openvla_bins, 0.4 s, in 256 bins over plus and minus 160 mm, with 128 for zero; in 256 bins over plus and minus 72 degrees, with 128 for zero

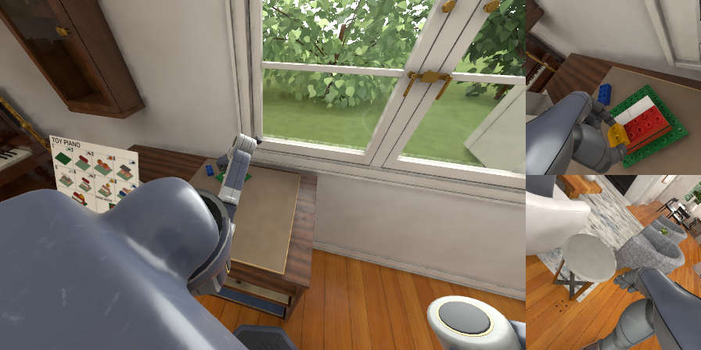R 527 378 115, 2 72 69, 2 69 -72, 96, tips 15 -12 123, 21 106 124, 4 106 125, -13 107 122, -28 104 102. L -141 -9 813, -1 73 68, 75 46 -48, 15, tips 15 -26 124, 15 -67 125, 7 -45 62, -10 -43 56, -22 -42 51. Base. Head 48 43. Camera 1410, 0 -73 -68

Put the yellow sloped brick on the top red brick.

128 128 128 128 128 128 255 128 128 128 128 128 128 128 128 128 128 128 128 128 128 128 128 126 127 128 128 128 71 128 137 129 128 119 128 128 128 130 128 128 129 128 128 128 128 128 128 128 128
